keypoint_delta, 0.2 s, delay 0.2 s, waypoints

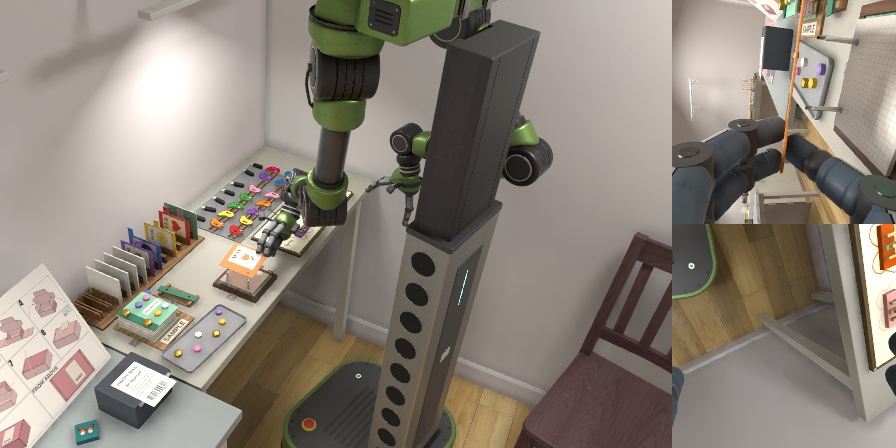R 241 1050 1548, -32 91 25, -71 -41 57, 126, tips 0 -75 146, 12 74 147, -12 74 147. L -110 1085 1328, -41 18 -89, 5 98 17, 0, tips 0 8 145, 12 -6 146, -12 -7 146. Base. Camera 1179, 5 59 81, 100 -8 0

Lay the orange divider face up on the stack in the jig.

R500500501500499498500501499i500500500m500500500 L502501498500509504499510503t500492496i500506497m500505498 B500500500
